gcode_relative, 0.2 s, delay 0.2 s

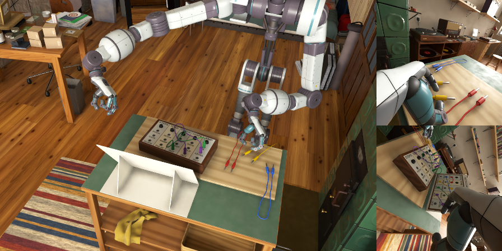R 830 -630 1004, 49 -8 -87, 16 99 0, 35, tips 23 20 140, 23 96 141, 9 54 93. L 597 78 839, 63 -24 -74, -32 -95 3, 14, tips 24 -33 133, 26 -81 135, 8 -54 92. Base. Camera 1869 211 2044, -71 -26 -66, -38 92 4

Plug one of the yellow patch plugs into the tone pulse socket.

T2 G91 G1 X-0.6 Y5.2 Z-2.3 A1.0 B-0.2 C0.0 S11.5
